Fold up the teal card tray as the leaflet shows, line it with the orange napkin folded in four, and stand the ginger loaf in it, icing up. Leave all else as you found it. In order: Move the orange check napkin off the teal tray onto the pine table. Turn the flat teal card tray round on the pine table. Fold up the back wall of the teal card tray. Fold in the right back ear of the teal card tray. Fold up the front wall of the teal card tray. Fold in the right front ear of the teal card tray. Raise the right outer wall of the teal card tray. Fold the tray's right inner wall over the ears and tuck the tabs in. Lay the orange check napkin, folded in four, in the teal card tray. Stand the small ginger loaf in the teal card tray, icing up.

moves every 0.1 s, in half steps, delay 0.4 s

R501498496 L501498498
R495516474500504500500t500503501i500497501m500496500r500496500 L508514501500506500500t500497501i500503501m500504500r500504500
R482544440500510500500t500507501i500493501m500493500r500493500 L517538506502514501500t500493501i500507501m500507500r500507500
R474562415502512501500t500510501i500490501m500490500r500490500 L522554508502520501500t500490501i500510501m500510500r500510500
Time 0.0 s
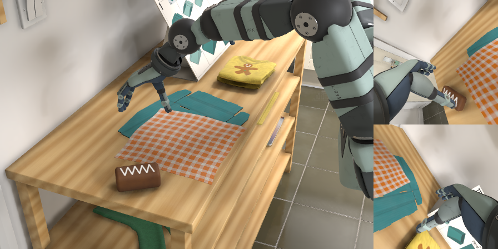C532 R516629569500600500402500522081t513490603i518589604m503590605r489590602e601587586 L474634485500600499598500478081t513510603i518411604m503411605r489410602e551564435

R473566407502514501500t500511500i500490500m500489500r500490500 L522558508502522501500t500489500i500510500m500511500r500510500
R474566409499514502500t500511500i500490500m500489500r500489500 L524558511502524501500t500489500i500510500m500511500r500511500
R474566411499514502500t500510500i500490500m500490500r500490500 L525558514500524500500t500490500i500510500m500510500r500510500
R475568412499514502500t500510500i500495500m500497500r500494500e406492431 L525556514500522500500t500490500i500506500m500503500r500506500
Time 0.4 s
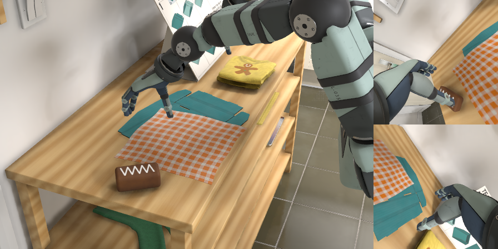C532 R514633563500600500403500525080t513493604i518585605m503586605r490586602e597586584 L476638486500600500596500474080t513507604i518415605m503414605r490414602e550564434

R474566409499514502500t500501500i500501500m500499500r500499500e404502421 L526556512502522501500t500499500i500499500m500501500r500501500
R481550431499510502500t500501500i500499500m500498500r500499500 L519542507502516501500t500499500i500501500m500502500r500502500
R493522467t500509499i500494499m500496499 L508518501t500491499i500506499m500504499
R501502496500502500500t501522496i500486498m500493499 Lt501478496i500514498m500507499
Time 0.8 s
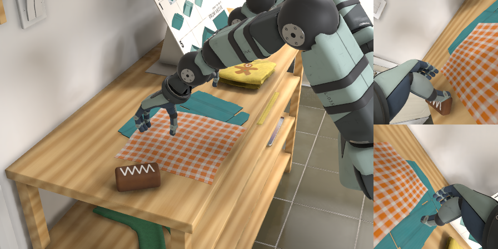C532 R507648544500600501406499535053t513506605i518572606m503572605r490573602e580580574 L481651489500600500590500457053t513494605i518428606m503428605r490427602e546566433

Rt500499500i500499500m500499500r500499500 Lt500501500i500499500m500501500
Ri500504501 Li500495501
R501498498i500507501 L501500498
Rt500494500 Lt500506500i500498500
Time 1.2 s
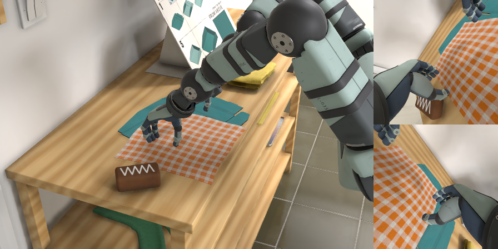C532 R502659530499600501409499542040t513515604i518567605m503569605r490570602e566581562 L484660490499600501585501448040t513485604i518434605m503432605r490431602e543569433

R501496496 L501500496
hold
R503496499
L503498499
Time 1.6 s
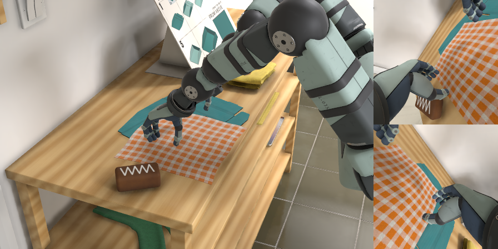C532 R503659531499600501409499542043t513512604i518568606m503568605r490569602e566580562 L484659491499600501585501448043t513488604i518432606m503432605r490431602e543569433

hold
R503508499 L503506499
R503538499 L503540497
R502562501500498500500 L503568497
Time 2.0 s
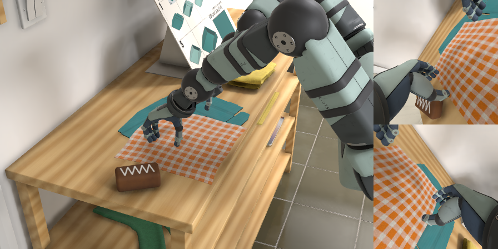C532 R503658530499600501409499542046t513510604i518569605m503568605r490569602e566580561 L484660490499600501585501448046t513490604i518431605m503432605r490431602e543569433

R500560500 L501564498
R500542500 L501544498
R503526497 L503526499
R505518498 L504516500
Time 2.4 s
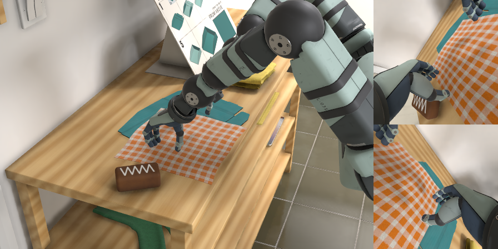C532 R503664531499600501409499542046t513510604i518569605m503568605r490569602e564582561 L485665490499600501585501448046t513490604i518431605m503432605r490431602e541570434

R503508499 L503508499
L503506499500498500500
hold
hold
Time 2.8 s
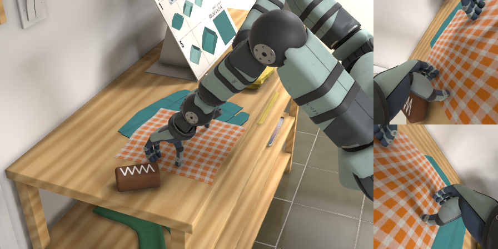C532 R503672531499600500409499541046t513510604i518569605m503568605r490569602e560586561 L484674490499600501585501448046t513490604i518431605m503432605r490431602e536575437

R502508501t500503501i500498500m500498501r500498500 L501508498t501497500i500502500m500502500r500502500
R502510501t500506500i500495500m500495500r500495500 Lt501494500i500505500m500505500r500505500
Rr500495500
Rt500505500i500495500m500495500r500495500 Li500505500m500505500r500505500
Rt500505500i500495500m500495500r500495500 Li500505500m500505500r500505500
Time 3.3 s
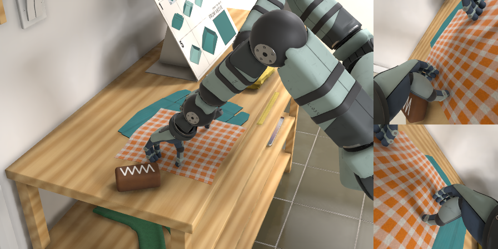C532 R503673530499600500409499541046t513510604i518569605m503568605r490569602e560587561 L485674490499600501586501448046t512490604i518431605m503432605r490431602e536575438

Ri500495500m500495500r500495500 Lt500495500i500505500m500505500r500505500
Ri500494500m500495500r500495500 Li500505500m500505500r500505500
R502508501i500494500m500495500r500495500 Lt500495500i500505500m500505500r500505500
Ri500494500m500495500r500495500 Li500505500m500505500r500505500
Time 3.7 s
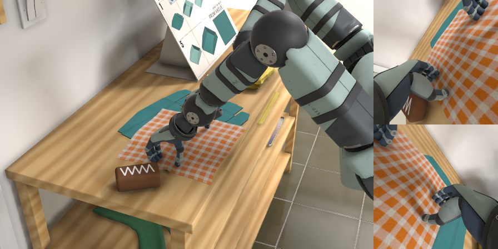C532 R503673530499600500409499541041t512510604i518565606m503564605r490564602e560587561 L485674490499600501586501448039t512488604i518435605m504437605r490436602e536576438

Rt501506500i500493500m500495500r500495500 L503506497t501495500i500506500m500505500r500505500
Rt501506500i500493500m500495500r500495500 L503506497t501495500i500506500m500505500r500505500
Rt500506500i500492499m500495500r500495500 Lt500495500i500506499m500505500r500505500
R504508500t500506500i500492499m500494500r500495500 Lt500496500i500507499m500505500r500505500
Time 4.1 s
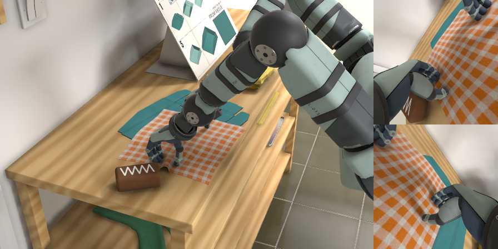C532 R503673530499600500409499541035t512511605i518560606m503558605r490558602e560587561 L484674490499600501586502448032t512486604i518440605m504443605r490442602e536576438

Rt500506500i500492500m500494500r500494500 Lt500495500i500506500m500505500r500505500
R502506501t500506500i500494500m500494500r500494500 L503504499m500505500r500505500
Rt500507500i500494500m500494500r500494500 Lt500495500i500505500m500505500r500505500
Rt500508500i500493499m500494500r500494500 Lt500495500i500506500m500505500r500505500
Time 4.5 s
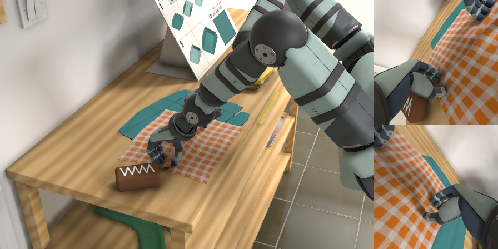C532 R502672531498600500409498541026t512515605i518555606m503553606r490552602e560587561 L484674490499600501586502448022t513481604i518445606m504449605r490449602e536575437

R504502500t500508500i500493499m500494500r500494500 L503502497t500495500i500506500m500505500r500506500
R502492501t500509499i500494498m500494499 L503490497t500495500i500506500m500505500r500506500
R502478501t500509499 L501476498t500495500i500507499m500504500
R503458499t500508499e517486506 L503456499t500495500i500507498
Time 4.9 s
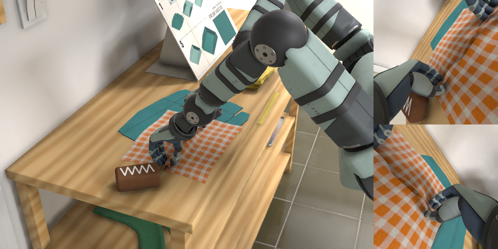C532 R502672530499600500409499541014t513519605i518546606m503545606r490545603e560587561 L484674490499600501586502448012t513477604i518450606m504455605r490455602e536575437

R504448500t500504499i500499500m500499500e519484507 L503448497t500494500
R503464499t502517495i499492497m501495498 L505466498t500493500
Rt504530487i497485492m501491495 L502488501
Rt505538479i495480488m501488492 Lt501483494i498509496m500506497
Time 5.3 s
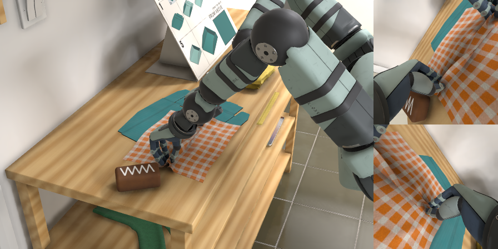C532 R502672531500600500409499541001t512526605i518539604m503539605r490539603e561585561 L484673490499600501586501448002t513472604i518456606m504460606r489461603e537574437

Rt505537480i494481489 Lt503470486i497517492m501510495
Rm501488493 Lt505462477i496522487m502512492
Ri496480488 L503498497
L503498497
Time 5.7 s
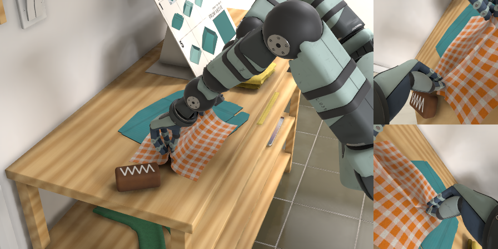C532 R503664531499600501409499541000t513528605i520538604m504539606r490539603e564583562 L485665490499600501586501448000t513470606i518459605m503460606r490462602e541571435

R504498500 L503496499t505464478
Rt506536480 L503498499
hold
hold
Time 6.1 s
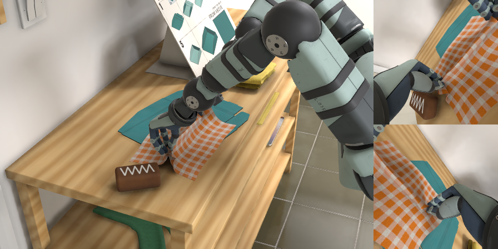C532 R503664531499600501409499541000t512529605i518539604m503539606r490539603e564583562 L485665490499600501586501448000t513468605i518459605m503462605r490462602e541571435

hold
R496468494500498500500 L500468496
R492436493 L496438492500498500500
R493420491500498500500 L497424490500496500500
R493422491500496500500 L497426490500494500500
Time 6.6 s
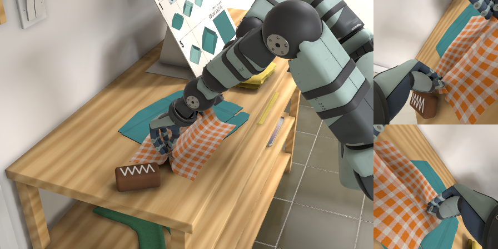C532 R503664531499600501409499541000t512529605i518539605m503539606r490539603e564583562 L485665490499600501586501448000t513467605i519459605m503462605r490462602e541570435

R486426491500496500500 L493428489500494500500
R481428489500496500500 L489430485500492500500
R473432481500492500500 L485434477500490500500
R465438474500490500500 L482436474500486500500
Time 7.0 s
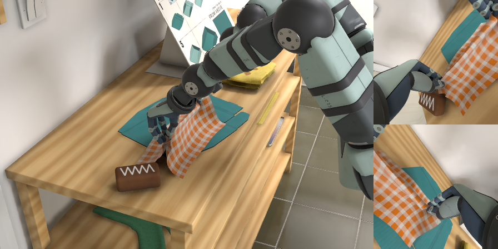C532 R502653530499600500408499540000t512529605i518539605m503539606r490539603e568578561 L484655489499600501586501450000t513467605i519459605m503462605r490462602e545567432

R458448469500488500500 L478442468500482500500
R451460467500486500500 L474450462498480499500
R445472464500486500500 L466464453498474499500
R445482464500486500500 L463478452500472500500
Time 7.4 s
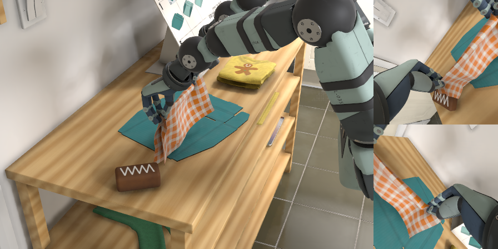C532 R497637527499600500407499536000t512529605i518539605m503539606r490539603e571573557 L481640486499600501589501455000t513467605i519459605m503462605r490462602e551563428

R464490476502490501500e473512475 L476490467500482500500
Lt505465479
hold
hold
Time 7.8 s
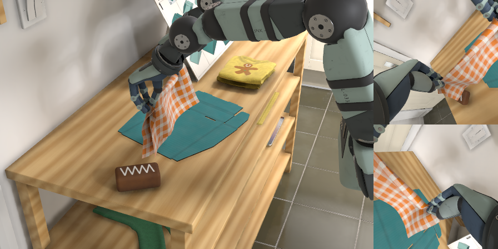C532 R487629520500600500404500527000t512529605i518539605m503538606r490539603e567572549 L475629478500600500595500470000t513467605i519459605m503462605r490462602e554561427

L502498501500500500500
R501500498
hold
hold
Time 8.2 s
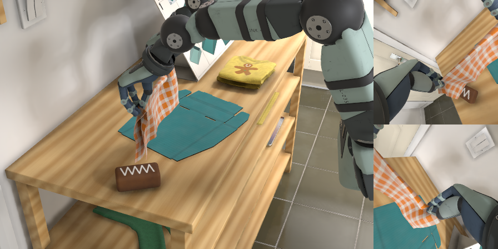C532 R482627517500600501403500522000t512529605i518539605m503538606r490539603e564573545 L472628474500600500597500477000t513467605i519459605m503462605r490462602e554561427

hold
hold
hold
B500501499
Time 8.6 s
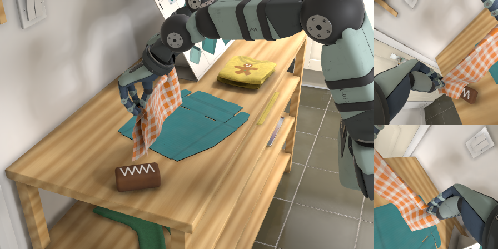C532 R482627517500600501403500523000t512529605i518539605m503538606r490539603e564573545 L472628474500600500597500477000t513467605i519459605m503462605r490462602e553561428

B504508494
B510521485
B517534475
B522544467
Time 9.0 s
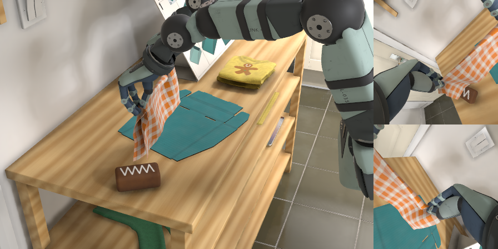C532 R482627517500600501403500523000t512529605i518539605m503538606r490539603e564573545 L472628474500600500597500477000t513467605i519459605m503462605r490462602e553561428

B525549463
B524549464
B521542468
B516532475
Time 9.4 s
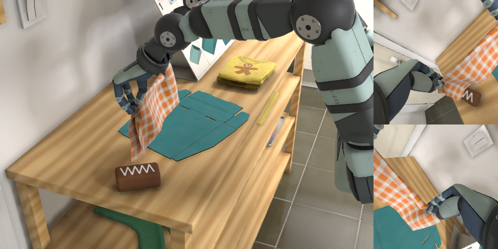C532 R479627517500600500404500527000t512529605i518539605m503538606r490539603e561573540 L467627474500600500596500473000t513467605i519459605m503462605r490462602e546562423

B510519485
hold
hold
hold
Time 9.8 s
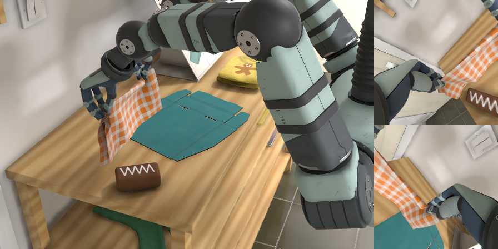C532 R468628512500600501407500537000t512529605i518539605m503538606r490539603e554573529 L452628471500600500593500463000t513467605i519459605m503462605r490462602e527562414

hold
hold
hold
hold
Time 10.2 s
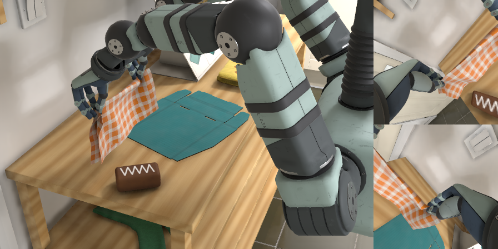C532 R467627512500600501408500539000t512529605i518539605m503538606r490539603e553573526 L450628472500600500592500461000t513467605i519459605m503462605r490462602e522561412

hold
hold
hold
hold
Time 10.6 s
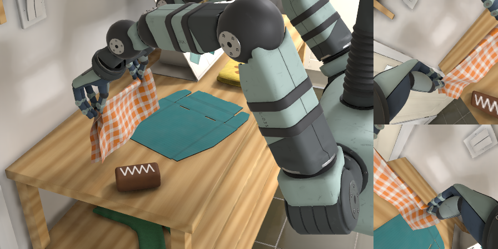C532 R467628512500600501408500539000t512529605i518539605m503538606r490539603e552573526 L449628471500600500592500461000t513467605i519459605m503462605r490462602e522562412

hold
hold
hold
hold
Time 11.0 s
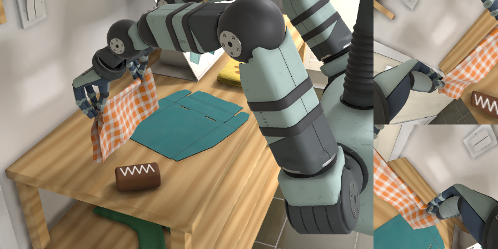C532 R467627512500600501408500539000t512529605i518539605m503538606r490539603e552573526 L450628472500600500592500461000t513467605i519459605m503462605r490462602e522561412

hold
hold
hold
hold
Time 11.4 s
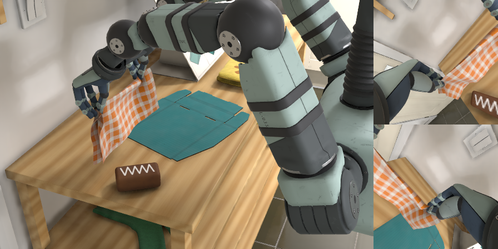C532 R467627512500600501408500539000t512529605i518539605m503538606r490539603e552573526 L450628472500600500592500461000t513467605i519459605m503462605r490462602e522561412

hold
R492546499 L491546501
R483590500498500499500 L480590501
R479596505498500495500 L477596504498500495500
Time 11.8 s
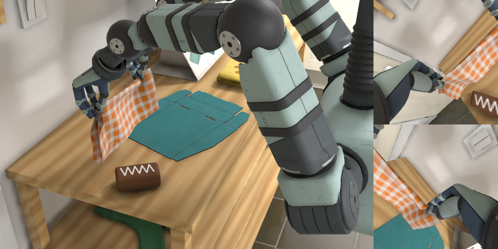C532 R467627512500600501408500539000t512529605i518539605m503538606r490539603e552573526 L450628472500600500592500461000t513467605i519459605m503462605r490462602e522561412

R483576506496500492500 L481574506497500490500
R482560508495500490500 L482558508495500490500
R475552510494500487500 L475552510496500488500
R463552514494500487500 L463552514495500485500
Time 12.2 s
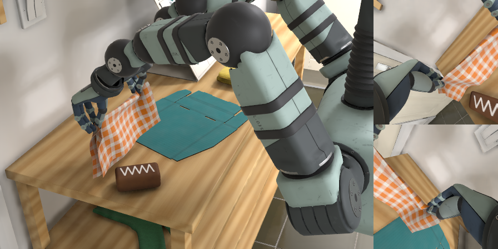C532 R464640513501600500408501539000t512529605i518539605m503538606r490539603e549577528 L447640472501600500592499461000t513467605i519459605m503462605r490462602e518564414

R454554519493500485500 L453554517493500485500
R451550522493500485500 L450550520493500485500
R451544522495500485500 L450544520494500487500
R454534519496502488500 L453534517496500488500
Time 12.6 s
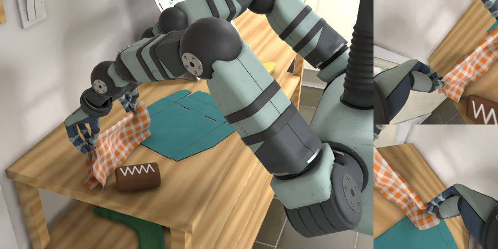C532 R459653515510599496408510539000t512529605i518539605m503538606r490539603e541584527 L442653474510599496592490461000t513467605i519459605m503462605r490462602e508571419

R459526519495502490500 L456526514495500490500
R461518518e459598433 L461520513498500493500
R463510514e475588459 L465516513499500497500
R478504509500498500500e489564485 L478508509
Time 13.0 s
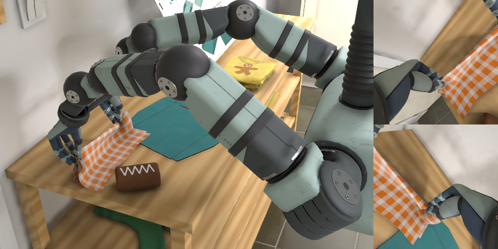C532 R450663519520598491410522538000t512529605i518539605m503538606r490539603e530597519 L432663478520598491590479462000t513467605i519459605m503462605r490462602e499586429

L492502504
R504498501 L502498501
hold
hold
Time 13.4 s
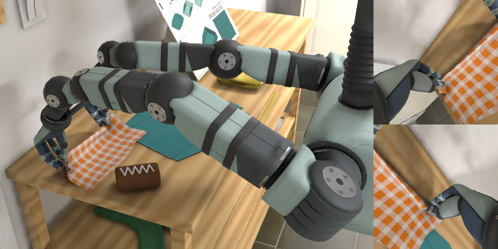C532 R439668523525596489412528538000t512529604i518539605m503538606r490539603e521615506 L423668482526596489588472462000t513467605i519459605m503462605r490462602e493601436

hold
hold
R508498501
R510498502 L504498500
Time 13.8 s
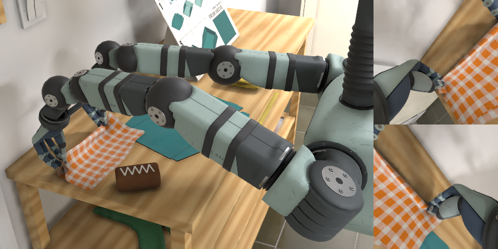C532 R439668523526596489412528537000t512529604i518539605m503538606r490539603e521619506 L422668483525596489588473462000t513467605i519459605m503462605r490462602e493604437

R510498502
hold
hold
hold
hold
